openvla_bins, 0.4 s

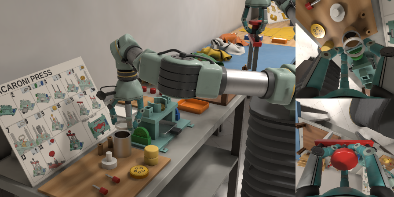R 417 -265 1439, 0 93 36, -60 29 -75, 20, tips 0 -19 146, 16 8 145, -16 8 145. L -55 81 1162, 4 94 34, -86 -14 48, 38, tips 0 59 146, 9 -6 149, -9 -7 149. Base. Camera 620, 0 -93 -37

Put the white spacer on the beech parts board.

128 128 128 128 128 128 62 128 128 128 128 128 128 128 128 128 125 134 126 128 128 127 41 128 128 128 128 128 128 128 128 128 128 128 128
